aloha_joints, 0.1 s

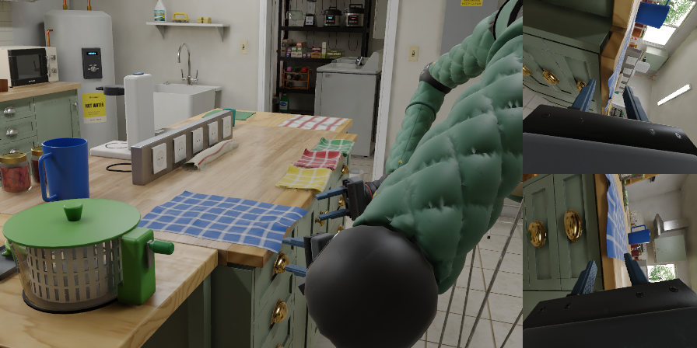R joints 50 66 -112 128 -66 -49 29, 518 -205 918, 83 52 -21, 18 11 98, 50. L joints 44 58 -104 129 -58 -52 17, 515 120 918, 83 -52 -21, 18 -11 98, 50. Torso joints 856. Base. Camera 250 1111 1400, 31 -91 -28, -94 -33 2
[0.763, 1.011, -1.824, 2.248, -1.007, -0.904, 0.298, 0.45, 0.876, 1.155, -1.948, 2.236, -1.144, -0.854, 0.500, 0.45, 0.856, 0.000, 0.000, 0.000]

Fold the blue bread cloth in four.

[0.766, 1.004, -1.819, 2.240, -0.999, -0.900, 0.297, 0.45, 0.877, 1.143, -1.943, 2.227, -1.135, -0.853, 0.498, 0.45, 0.856, 0.000, 0.000, 0.000]
